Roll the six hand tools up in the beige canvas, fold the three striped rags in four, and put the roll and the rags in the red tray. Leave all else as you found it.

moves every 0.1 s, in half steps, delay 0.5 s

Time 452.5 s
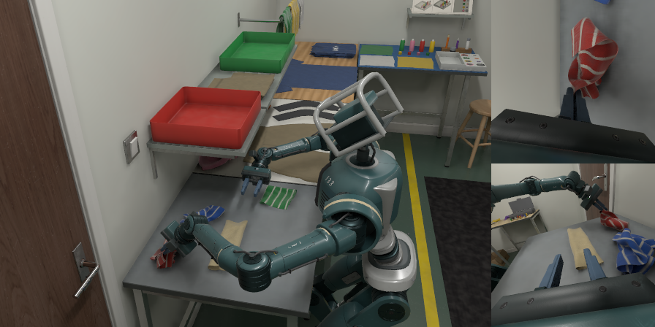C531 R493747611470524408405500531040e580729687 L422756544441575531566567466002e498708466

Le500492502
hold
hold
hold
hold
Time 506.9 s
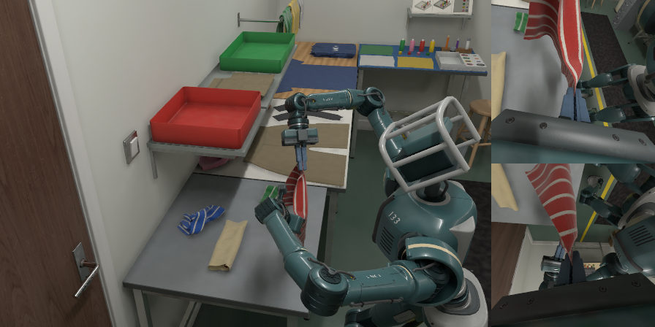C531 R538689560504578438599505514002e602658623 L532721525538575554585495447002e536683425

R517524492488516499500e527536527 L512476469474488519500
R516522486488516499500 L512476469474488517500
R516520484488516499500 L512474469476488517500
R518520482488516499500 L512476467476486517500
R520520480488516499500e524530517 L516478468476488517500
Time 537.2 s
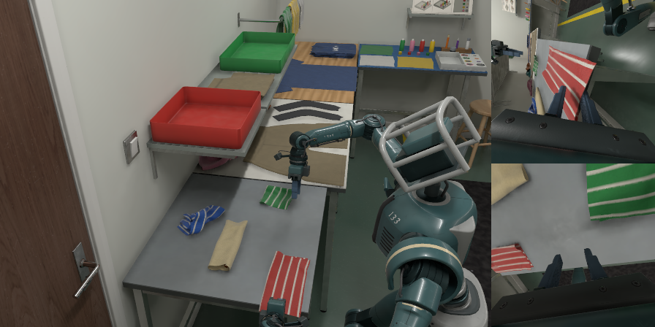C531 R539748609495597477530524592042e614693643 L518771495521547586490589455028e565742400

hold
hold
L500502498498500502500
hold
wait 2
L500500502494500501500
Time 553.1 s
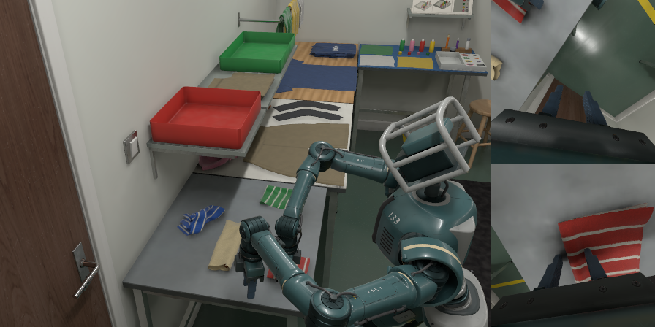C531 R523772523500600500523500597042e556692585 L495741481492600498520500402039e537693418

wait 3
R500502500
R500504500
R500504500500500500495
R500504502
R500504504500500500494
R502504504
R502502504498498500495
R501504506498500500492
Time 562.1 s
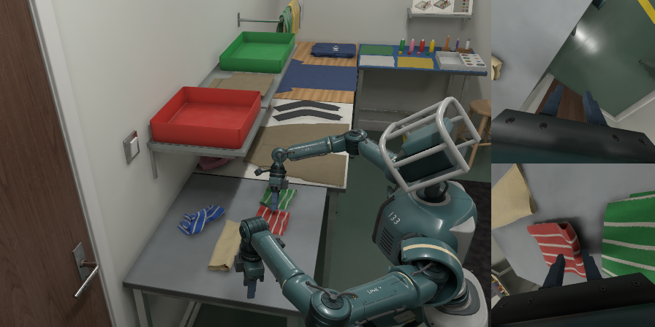C531 R519767613489587451520550584032e598707639 L495741481492600498520500402039e537693418

R502464498524496505500e508472501
R502472496528494505500
R503472492528492505500
R503470492528494505503
R503472492530494505500
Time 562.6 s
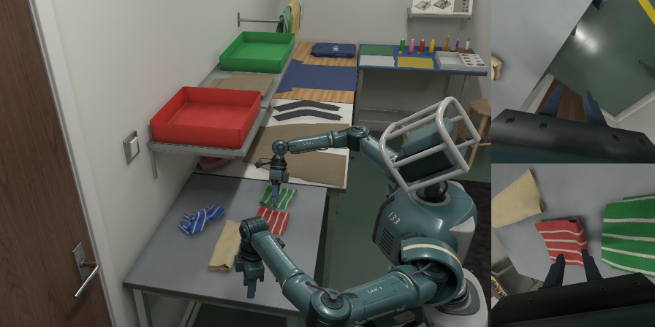C531 R519758614489589456519546587032e599703639 L495741481492600498520500402039e537693418

R501472494530494505500
R501474494526494503500
R503478494522494503500
R502482496518494504500
R500486498514496504503
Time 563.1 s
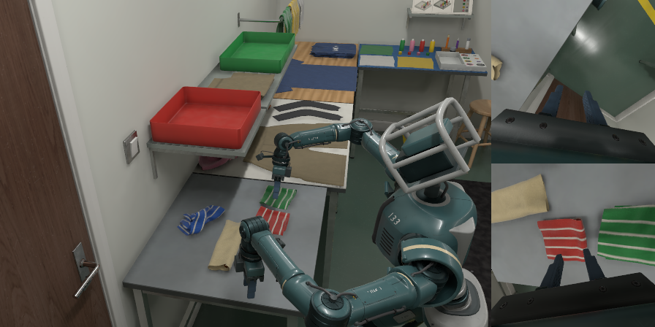C531 R520750613486597479512523597038e601695639 L495741481492600498520500402039e537693418

hold
hold
hold
hold
hold
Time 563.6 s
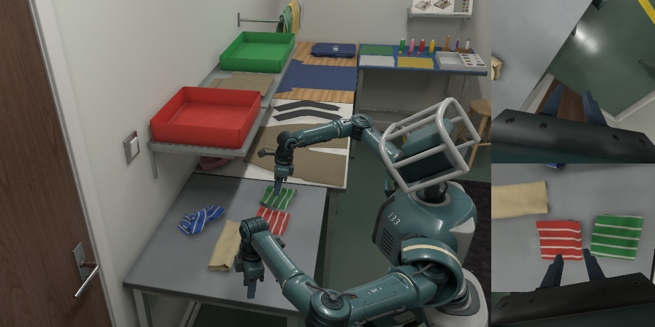C531 R520744612482598500506501600039e600690638 L495741481492600498520500402039e537693418

R492500497500500504500
R483502494501498510503
R471502493500496518500
R463502492499496524504
R457502489499496528500
R453504489499494530503
R453504489499494530500
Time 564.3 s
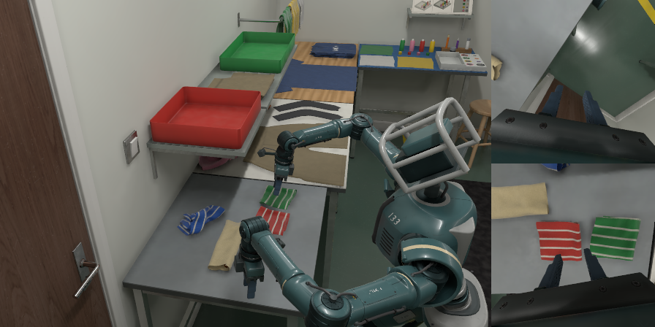C531 R519743611481598501506500600041e600690637 L495741481492600498520500402039e537693418

R453502489501494530504
R451502488500494532500
R451500488498494532504e500508502
R453500489499494530500
R451502486499494530503
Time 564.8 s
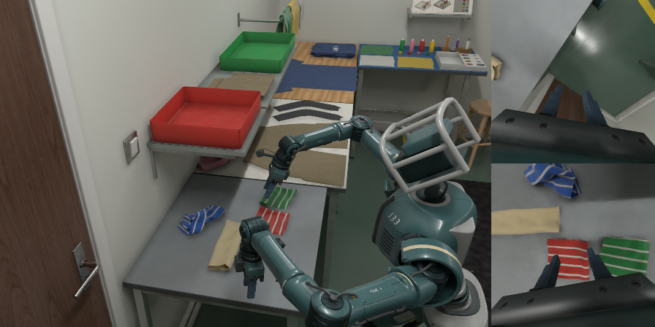C531 R509744609460591500502501600051e600692638 L495741481492600498520500402039e537693418

R443508487499496526500
R431510488499496522500
R423514487500496518500
R421516489498496514505
R421516491499496512500e442512463
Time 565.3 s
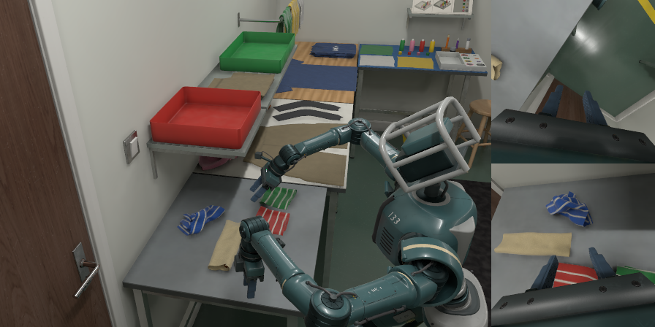C531 R495744606435576497496501600059e599695638 L495740481492600498520500402039e537693418

R421516491499498512500
R426514491499498512500
R434514494499498510503
R450510496499498508500
R466508496
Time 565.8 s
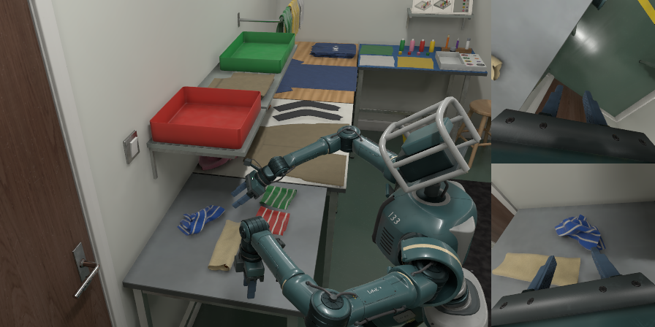C531 R476748602422562493491500600067e588701633 L495741481492600498520500402039e537693418

R482502500
R494500499
hold
hold
R494504501500500502500
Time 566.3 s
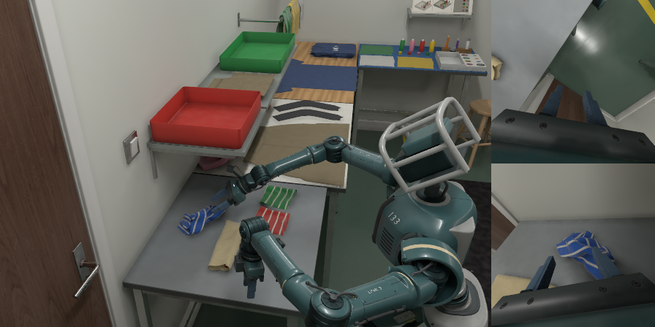C531 R458752600417554490489500599070e575706623 L494741481492600498520500402039e537693418

R490508501500500502497
R486512496
R482510496
R480512498
R478516497502500500497
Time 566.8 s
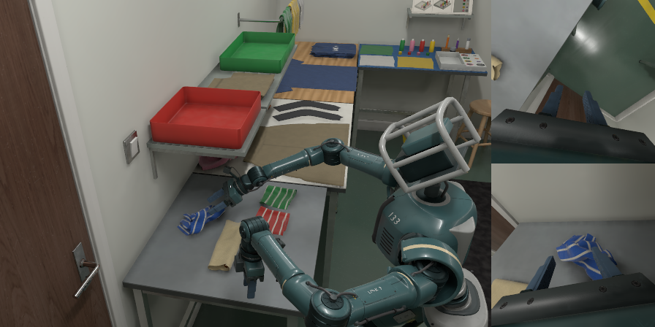C531 R456752600416554490489500599070e573707621 L495741481492600498520500402039e537693418

R476518499
R476516497
R478514497
R480512498
R486512500500500502500
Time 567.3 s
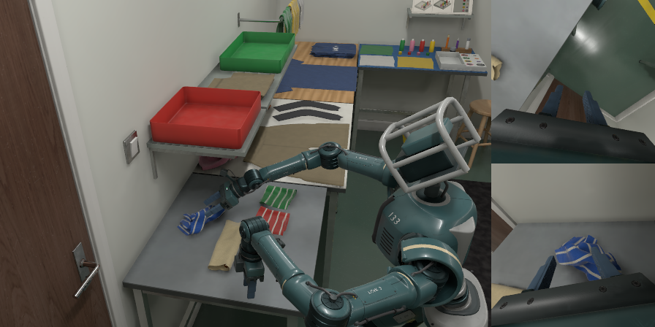C531 R452755600416553490488500599067e570710617 L495741481492600498520500402039e537693418

R490508501500500502497
R494504499500500500497
hold
hold
hold
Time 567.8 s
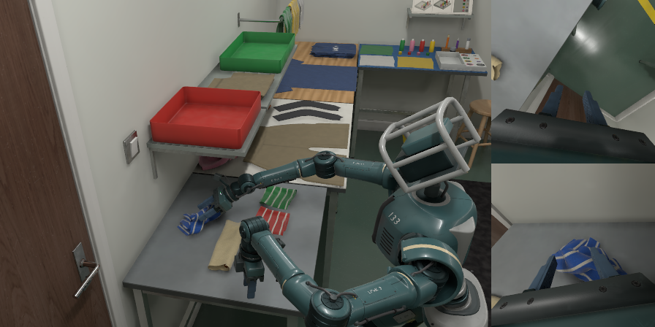C531 R446759599416553490488500599064e565715609 L495741481492600498520500402039e537693418

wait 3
R500500500500500500460
R500500500500500500460
R500500500500500500460
R500500500500500500460
R500500500500500500460
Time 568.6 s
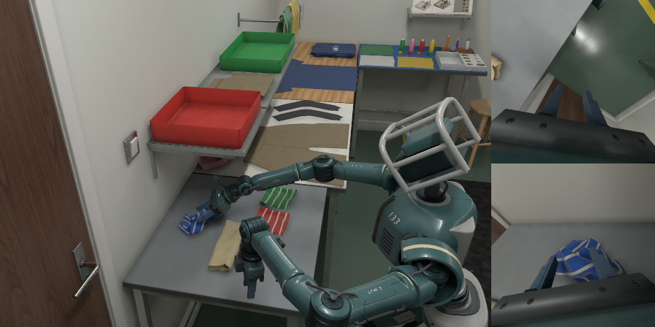C531 R444760599416553490488500599061e564717607 L495741481492600498520500402039e537693418

hold
hold
hold
hold
hold
